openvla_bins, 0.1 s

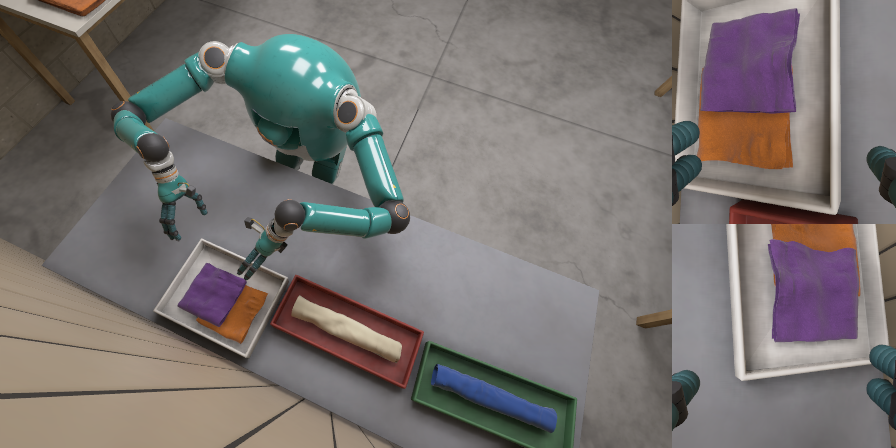R -427 -4 1019, 15 80 58, -39 58 -71, 106, tips 0 -62 146, 12 61 147, -12 61 147. L -224 99 992, -49 51 70, 40 -59 71, 105, tips 0 62 146, 12 -60 147, -12 -60 147. Base. Camera 1116, 2 -42 -91

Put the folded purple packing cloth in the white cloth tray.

126 121 128 126 127 128 232 128 127 128 128 129 128 128 129 128 132 123 127 127 127 128 230 128 129 128 128 126 128 128 127 128 128 128 128
